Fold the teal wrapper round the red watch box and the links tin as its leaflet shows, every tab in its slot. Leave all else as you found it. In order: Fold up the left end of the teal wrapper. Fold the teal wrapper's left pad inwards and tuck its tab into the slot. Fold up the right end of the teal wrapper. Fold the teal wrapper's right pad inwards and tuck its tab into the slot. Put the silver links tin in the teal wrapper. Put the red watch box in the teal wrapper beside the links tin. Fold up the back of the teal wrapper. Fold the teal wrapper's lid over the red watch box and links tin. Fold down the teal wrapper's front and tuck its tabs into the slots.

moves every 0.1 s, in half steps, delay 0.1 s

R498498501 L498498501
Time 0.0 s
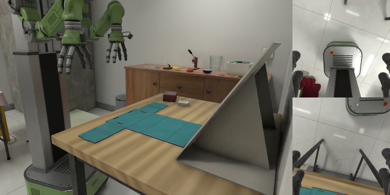C516 R426529450500600500531500595126t518426647i518574647m482574647r482426647e368493493 L458526523500600500469500405126t518574647i518426647m482426647r482574647e409489576

B502498498
B509493492
L498500501 B518486483
B527478475
R505506491 B535471468
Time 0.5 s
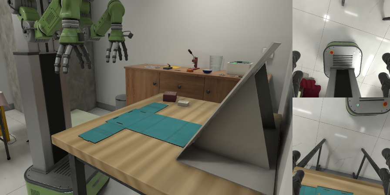C516 R426528442500600499535500594126t518426647i518574647m482574647r482426647e370493486 L460525513500600499465499406126t518574647i518426647m482426647r482574647e415489567

B541466462
L503502492 B546462457
B550458453
B552456450
B552455450
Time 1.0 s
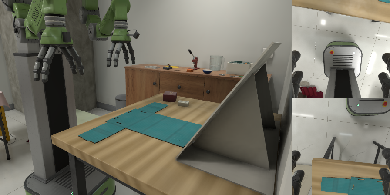C516 R426529409500600500548500588126t518426647i518574647m482574647r482426647e375493465 L470526474500600500452500412126t518574647i518426647m482426647r482574647e429489539

B551456451
B549459454
B545463457
B539467463
B532473469
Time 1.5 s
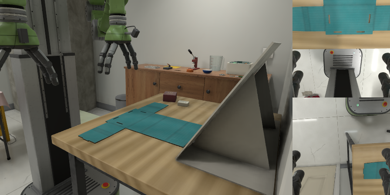C516 R418529370500600501562500578126t518426647i518574647m482574647r482426647e378493434 L472526427500600501438500422126t518574647i518426647m482426647r482574647e444489498

B525480477
B517487485
B508494493
hold
hold
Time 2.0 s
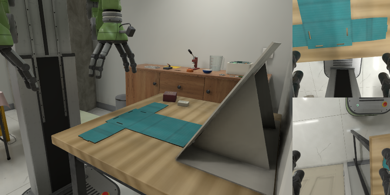C516 R413529357500600501567500574126t518426647i518574647m482574647r482426647e377493421 L471526410500600501433500426126t518574647i518426647m482426647r482574647e448489480

hold
hold
hold
hold
hold
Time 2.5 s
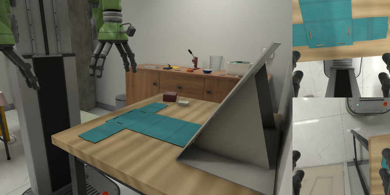C516 R413529358500600500567500574126t518426647i518574647m482574647r482426647e377493421 L471526411500600500433500425126t518574647i518426647m482426647r482574647e448489480

hold
hold
hold
hold
L500500500
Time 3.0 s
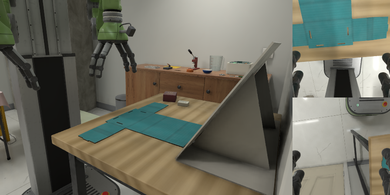C516 R413529358500600500567500575126t518426647i518574647m482574647r482426647e377493421 L471526411500600500433500425126t518574647i518426647m482426647r482574647e448489480

hold
hold
hold
hold
hold
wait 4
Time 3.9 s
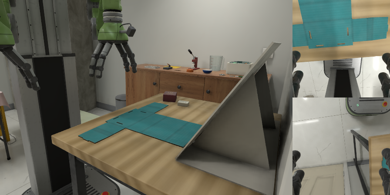C516 R413529358500600500567500575126t518426647i518574647m482574647r482426647e377493421 L471526411500600500433500425126t518574647i518426647m482426647r482574647e448489479

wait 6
R510502508t500505500i500495500m500495500r500505500 L506504508500484500500t500495500i500505500m500505500r500495500
R520508515t500510500i500490500m500490500r500510500e499500503 L512508517500468500500t500489500i500511500m500511500r500489500e499502513
R529510520500498500500t500511500i500489500m500489500r500511500e497498503 L518512520498456501500t500488500i500512500m500512500r500488500e497498519
R532512523t500510500i500489500m500489500r500511500e499504503 L519514522498450501500t500490500i500511500m500511500r500489500e498500521
R536512527500498500500t500507500i500489500m500489500r500511500e498510501 L522516525498444501500t500494500i500511500m500511500r500489500e496502521
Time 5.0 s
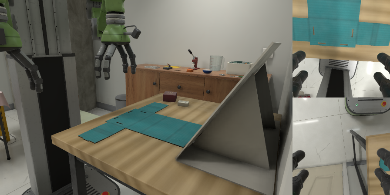C516 R417531360500600500566500575113t518436647i518564647m482564647r482436647e377493421 L474527413500600500449500414112t518564647i518436647m482436647r482564647e448490482

R539514528t500505500i500489500m500489500r500511500e500506500 L523516527498440501500t500495500i500511500m500511500r500489500e497508519
R542514529499498498500t500505500i500489500m500489500r500511500e500500500 L526518528499434503500t500495500i500511500m500511500r500489500
R544516530501496497500t500506500i500489499m500489499r500511499e502504499 L527520530501430502500t500494499i500511498m500511498r500489498e501514506
R547516531t500507500i500489495m500489495r500511495 L527520532501426502500t500492500i500511494m500511494r500489494
R548518533t500508499i500488489m500488489r500512489 L528522533501424502500t500492500i500512488m500512488r500488488
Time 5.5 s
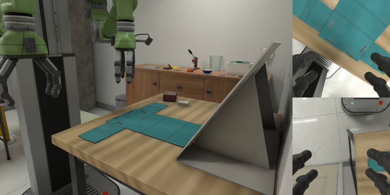C516 R428535367500600500565500576086t518446647i518548647m482548647r482452647e377494421 L480532420498600498504498400085t518554647i518453646m482453646r482547646e447493486

R550520534499496498500t500509498i500488485m500488485r500512485 L531524534501422502500t500491498i500513486m500513486r500487486
R551518536t500509495i500489489m500489489r500511489 L533522534501420502500t500491494i500511490m500511490r500489490
R551518536t500509491i500490494m500490494r500510494 L531522534501420502500t500491491i500511495m500511495r500489495
R551520536502498499500t500510488i500490498m500490498r500510498 L531524534501418502500t500491488i500509498m500509498r500490498
R553520535502496499500t500511489i500489499m500489499r500511499 L531524534500418504500t500489489i500512499m500512499r500488499
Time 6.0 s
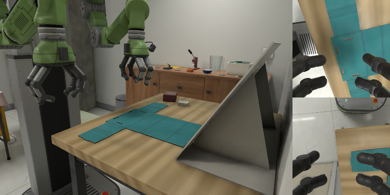C516 R443541377500600500563500578050t518462640i518527631m482527631r482473631e382498418 L489539429497600497574500433049t518538639i518473631m482473631r482527631e446500490

R553520535501496497500t500509493r500510500 L531522534500418504500t500491494i500505500m500505500r500495500
R551518536t500508497i500495500m500495500r500505500 L531522534502420504500t500492497i500505500m500505500r500495500
R549518535501498497500t500508499i500496500m500496500r500504500 L530522533502422504500t500493499i500504500m500504500r500496500
R548518533501496497500t500509500 L528522533502426504500t500490500
R547518531t500502499i500497499m500497499r500503499 L527520532502428504500t500498500i500503499m500503499r500497499
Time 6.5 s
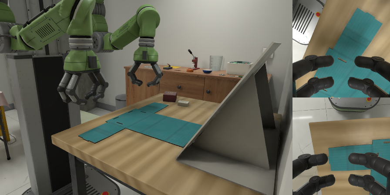C516 R457546386500600501561499579024t518477631i518517631m482517631r482483631e389501416 L498545438496600494600504500025t518524631i518483631m482483631r482517631e446505492

R544516530t500507496i500487493m500487493r500513493 L527520530502430505500t500492496i500513493m500513493r500487493
R539514528502498499500t500504500i500499500m500499500r500501500 L526518528502434505500t500497500i500500501m500500501r500500501
R536514526t500502500i500499500m500499500r500501500 L522516525502440504500t500495498i500505498m500505498r500495498
R535512524499498498500t500501502i500506503m500506503r500494503 L519516522503444503500t500499502i500494503m500494503r500506503
R531510521499498498500t500501501i500504502m500504502r500496502 L518514520503450503500
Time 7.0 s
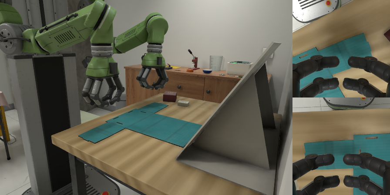C516 R467550393500600502559499580013t518483630i518512629m482512629r482489629e395502415 L504550445495600493585508552012t518516629i518489629m482489629r482511629e446507492

R526510519 L517512519502456504500r500505502
R522508514501498497500 L514508516501464502500
R516506512 L508506512501472502500
R508502507 L503502507500484500500
hold
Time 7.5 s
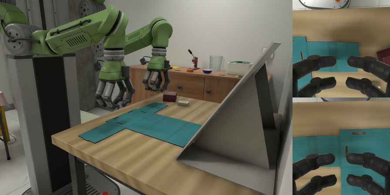C516 R474553397501600501558498581015t518484630i518515631m482515631r482485631e400502415 L508553449494600493559509580015t518516631i518485630m482485630r482515630e447508492

R498498501
R498498501500500500500
hold
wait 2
R496498500
hold
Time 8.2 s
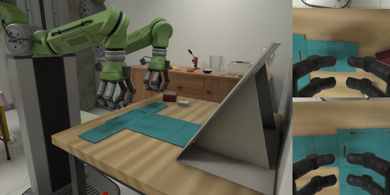C516 R475553398501600501558498581015t518484631i518516631m482516631r482485631e400502415 L509553449495600493558509581015t518516631i518485630m482485630r482515630e447508492

hold
hold
R498526501 L497502499
R498552501 L498506501
R499562503 L498510501
R499556503 L498512501
